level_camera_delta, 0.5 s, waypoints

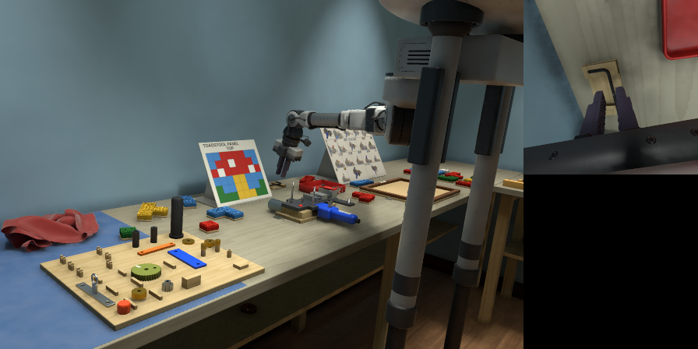R 100 333 1663, -19 97 17, 71 25 -66, 16. Base. Camera 397, 1 20 98, 100 -7 0

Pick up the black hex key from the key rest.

R491544507500499500500 B500500500
